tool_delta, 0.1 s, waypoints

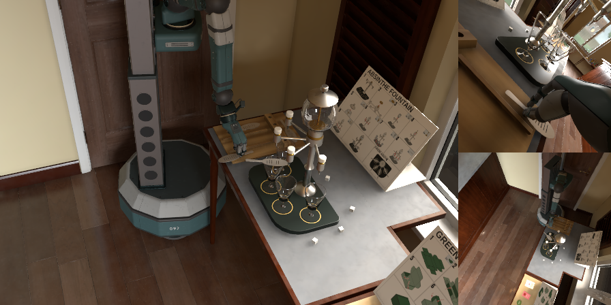R 84 1391 1523, 1 100 1, 46 0 -89, 0, tips 21 38 126, 21 57 126, 6 35 76. Base. Camera 1415, 2 67 74, 100 -4 0

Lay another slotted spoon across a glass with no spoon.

R494499502500500500500t501492498i500499500m500500500 B500500500
